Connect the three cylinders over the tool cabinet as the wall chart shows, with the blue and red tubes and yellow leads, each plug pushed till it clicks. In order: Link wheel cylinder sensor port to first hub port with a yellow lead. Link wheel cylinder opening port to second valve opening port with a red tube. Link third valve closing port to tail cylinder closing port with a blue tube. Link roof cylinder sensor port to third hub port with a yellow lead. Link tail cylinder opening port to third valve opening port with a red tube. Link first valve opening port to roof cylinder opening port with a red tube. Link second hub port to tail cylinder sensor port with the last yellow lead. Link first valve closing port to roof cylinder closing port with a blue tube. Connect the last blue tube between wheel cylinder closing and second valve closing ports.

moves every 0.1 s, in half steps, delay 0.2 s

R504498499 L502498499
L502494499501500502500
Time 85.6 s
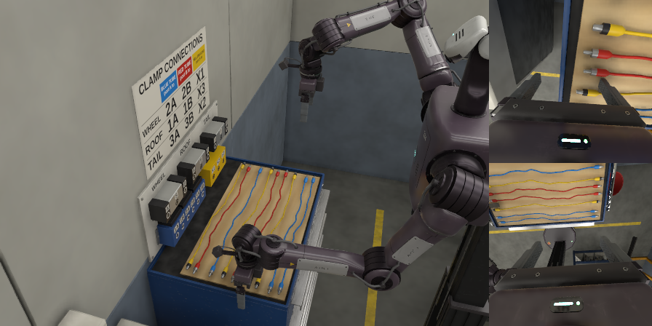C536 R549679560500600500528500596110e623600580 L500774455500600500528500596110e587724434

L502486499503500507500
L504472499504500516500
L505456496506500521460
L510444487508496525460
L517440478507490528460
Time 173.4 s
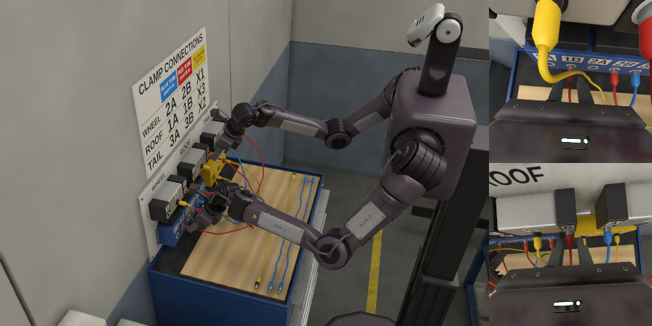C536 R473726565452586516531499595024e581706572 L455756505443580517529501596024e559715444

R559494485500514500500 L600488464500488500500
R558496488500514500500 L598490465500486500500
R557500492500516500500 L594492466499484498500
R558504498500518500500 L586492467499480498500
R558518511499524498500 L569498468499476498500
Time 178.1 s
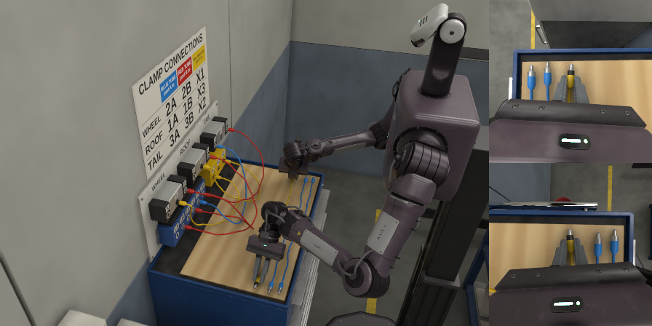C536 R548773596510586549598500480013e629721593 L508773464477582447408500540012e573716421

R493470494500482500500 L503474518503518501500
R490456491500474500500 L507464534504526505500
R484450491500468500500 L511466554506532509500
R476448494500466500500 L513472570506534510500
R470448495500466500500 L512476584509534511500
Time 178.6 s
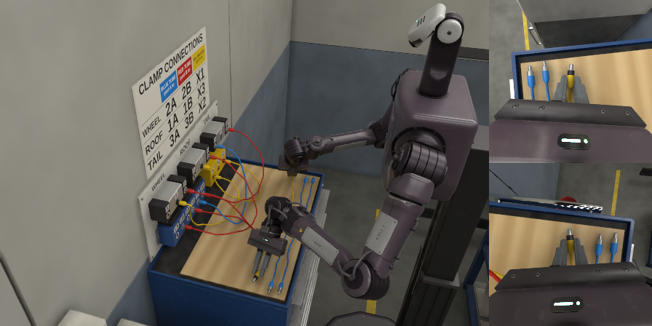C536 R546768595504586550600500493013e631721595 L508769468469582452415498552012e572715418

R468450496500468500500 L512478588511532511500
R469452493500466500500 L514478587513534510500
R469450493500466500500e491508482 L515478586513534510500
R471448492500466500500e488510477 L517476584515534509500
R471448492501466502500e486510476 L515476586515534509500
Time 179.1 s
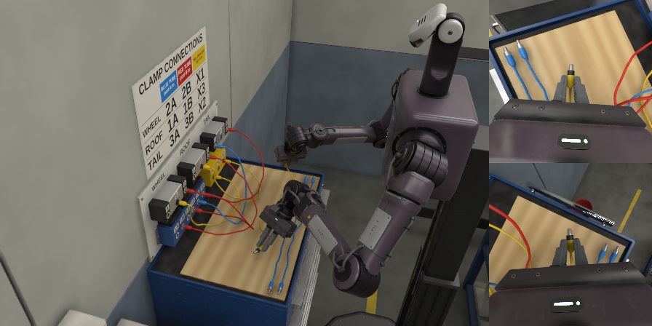C536 R537754594488587548597500525013e630721594 L511762491448581472436485575012e566712419

R471450492501466502500e485510474 L515478586516534508500
R470452495500466500500e480510471 L514480587516534507500
R466454496500468500500 L514482589515534505500
R462458496500468500500 L516484593517534504500
R459462495500468500500 L515488597519534505500e492506529
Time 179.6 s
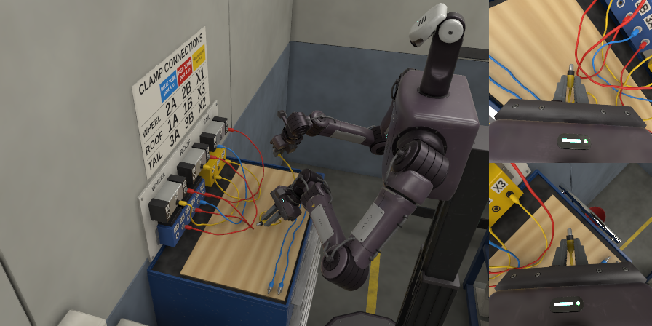C536 R529741592473587542583500555013e626724587 L515756514437578502465470588012e560710424

R455464496501468502500 L514490600521534504500e491506532
R454466497501468502500 L514492600520532503500e497512536
R454466497500468500500 L517492601520532501500e503516540
R456468498500468500500 L517492601519532499500e506516543
R456468498501468502500 L514492600521532498500e505514545
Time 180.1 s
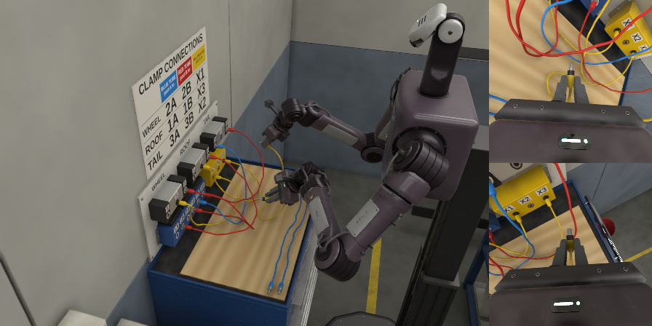C536 R517730591461587531563500578013e617725577 L518753541440572534494454588012e557712432

R456468498501468502500 L511494597520532496500e504512548
R456470498500472500500 L501494592518530497500e499508552
R457480500500480500500 L474500575514522497500e492500555
R458490504502486499500 L446506558507514497500e486490555
R463498509 L420508543e477482557
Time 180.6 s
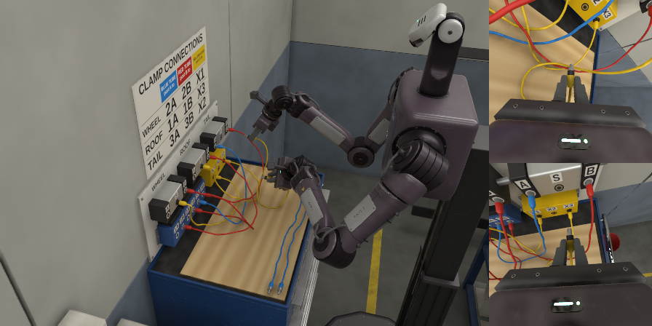C536 R504722591453587518537500593013e602722566 L521752569456565562518439577012e558715445

R466504512501498502500 L405510532502502499500e474474558
R466508512 L401512527e473468562
R465508510 L405512526
R467514509500500500500 L414512522
R471518508 L428510518
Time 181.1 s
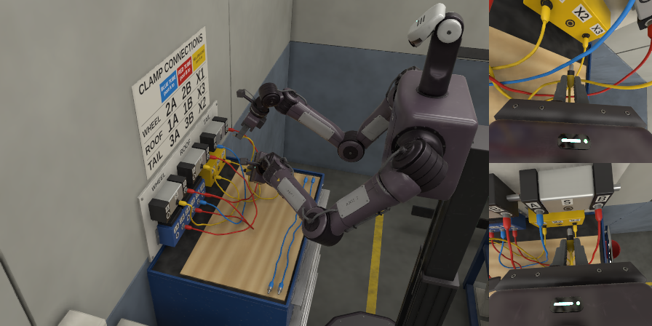C536 R492723594452586515531500595013e595718570 L499755582461563567523436573012e552709461

R479516506 L452506511501500502500
R488510503 L475502503
R497504499 L490500497
hold
R503498497
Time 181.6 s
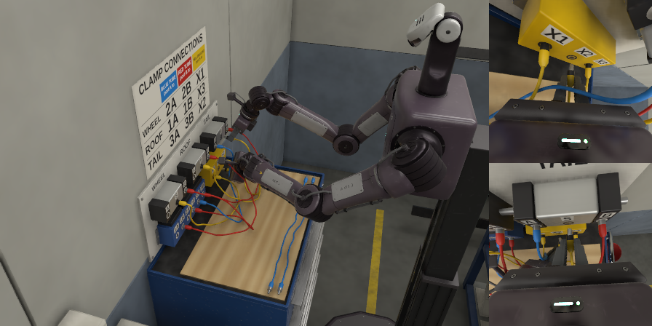C536 R485727596453587515531500595013e592715575 L482758587461563568523436573012e549702474

hold
hold
hold
R499496498 L501496497
R495494498 L496494495
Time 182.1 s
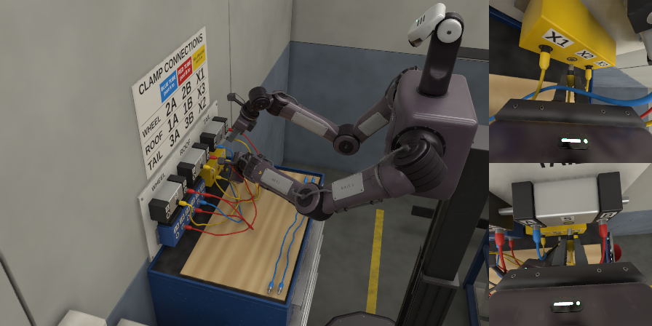C536 R485728596452587515531500595013e592715575 L482758587461563568523436573012e549702475

R493496499 L492494497
R493498499 L493496499
R494500500 L494498500
R494502500 L494498502
R494500500 L494498500
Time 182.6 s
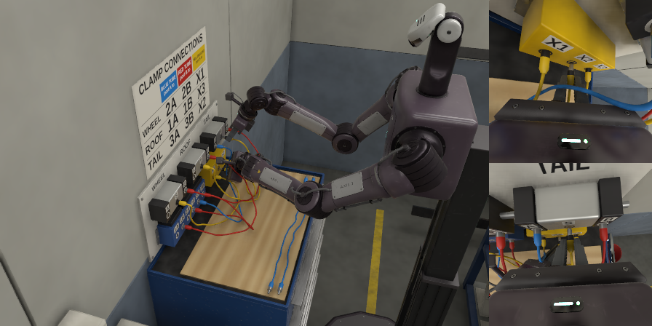C536 R483727597452587515531500595013e591713576 L480757587461563568523435573012e548701476

R494494500 L493496499
R491494499 L490494497
R487494501501500504500 L487494499501498502500
R486494502 L483494500
R486494503500500506500 L483494500501496504500
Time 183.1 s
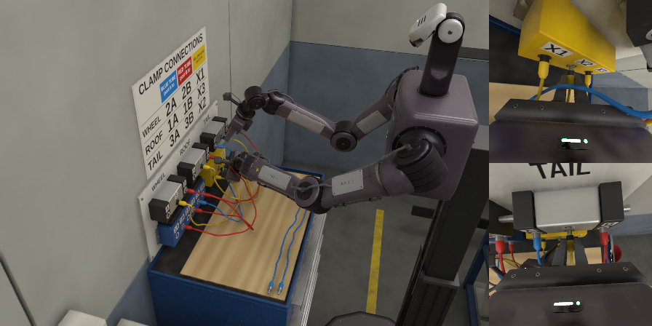C536 R481728597453587515531500595013e589712576 L479758588462563568523436573012e548699479

R482494503500500506500 L480492499
R478492505 L477492501
R476492505 L473492502
R478492505 L473494502
hold
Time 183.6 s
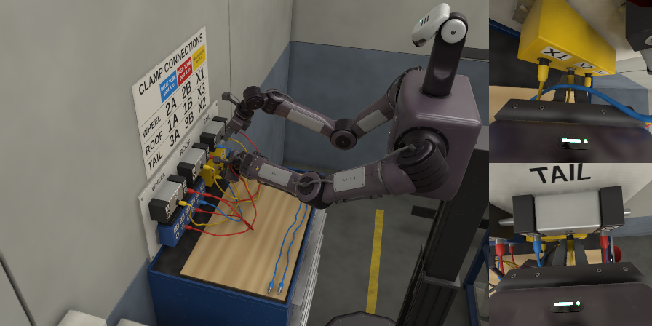C536 R479728598452587515530500595013e588710578 L477757588461563567523436573012e548697482

hold
hold
R490496502501500504500 L489496500501498502500
R499498498500500500511 L499496498500500500512
R499498498 L499498498
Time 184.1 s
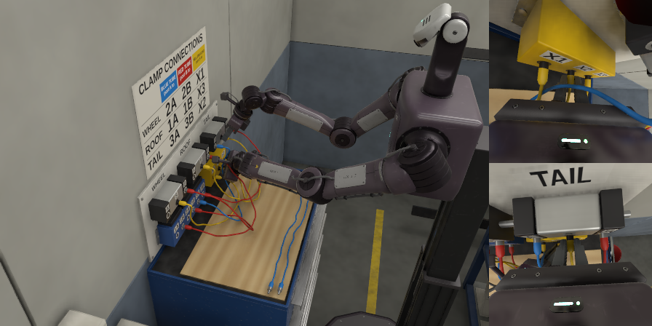C536 R479728598453587515530500595013e586709578 L477757589461563568523436573012e548695484

L499498498
hold
hold
hold
R507496495 L504496494
